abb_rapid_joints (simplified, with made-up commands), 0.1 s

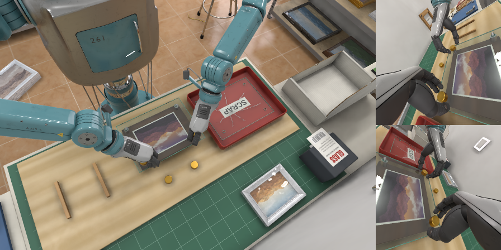R joints 113 34 -122 103 77 -31 33, 526 -89 67, -1 -1 -100, 69 72 -1, 35, tips 15 22 124, 24 72 126, 6 71 125. L joints 109 38 -117 104 75 -34 30, 527 102 67, 0 0 -100, -70 72 0, 35, tips 15 -22 124, 24 -71 125, 7 -71 125. Torso joints 287. Base. Camera 770 -123 768, -36 28 -89, 51 86 6
T_ROB_R: MoveAbsJ [113.0,33.9,-121.8,103.2,76.7,-31.4,32.6], v10, fine, tool0;
T_ROB_R: g_MoveTo 34.5;
T_ROB_R: Set_thumb [15.2,21.9,124.0];
T_ROB_R: Set_index [23.9,71.9,125.6];
T_ROB_R: Set_middle [6.0,71.0,125.0];
T_ROB_L: MoveAbsJ [109.5,37.9,-117.0,104.1,75.4,-34.5,29.8], v10, fine, tool0;
T_ROB_L: g_MoveTo 34.8;
T_ROB_L: Set_thumb [15.2,-21.7,124.1];
T_ROB_L: Set_index [24.0,-71.4,125.4];
T_ROB_L: Set_middle [6.5,-71.4,124.8];
Set_torso [286.6];
Set_base [0.0,0.0,0.0];

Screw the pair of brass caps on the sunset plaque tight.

T_ROB_R: MoveAbsJ [107.9,35.5,-115.6,96.9,98.6,-32.7,-4.3], v300, fine, tool0;
T_ROB_R: g_MoveTo 35.3;
T_ROB_R: Set_thumb [14.7,21.9,124.0];
T_ROB_R: Set_index [23.9,72.7,124.8];
T_ROB_R: Set_middle [6.0,70.9,124.9];
T_ROB_L: MoveAbsJ [108.4,36.7,-115.2,108.5,58.7,-44.9,59.0], v200, fine, tool0;
T_ROB_L: Set_thumb [15.3,-21.3,123.8];
T_ROB_L: Set_index [24.0,-71.3,125.4];
T_ROB_L: Set_middle [6.5,-72.2,124.8];
Set_base [0.0,-0.1,0.0];
